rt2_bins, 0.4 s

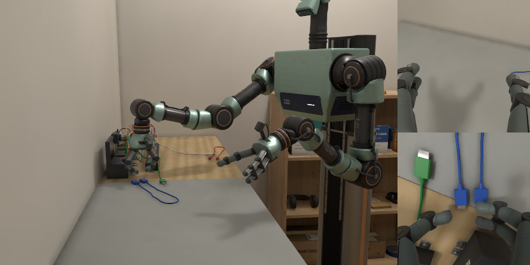R 668 -215 835, 5 -1 -100, 99 15 4, 30, tips 0 -24 130, 12 23 130, -12 23 131. L 532 236 940, 91 0 -41, 0 -100 0, 126, tips 0 75 145, 12 -74 147, -12 -74 147. Base. Camera 1064 1163 1228, -41 -90 -17, -91 42 -1

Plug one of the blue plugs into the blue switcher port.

0 127 129 126 120 130 130 194 128 128 128 128 128 128 128 128 128 128 128 128 128 128 128 0 128 128 128 128 128 128 128 128 128 128 128 128
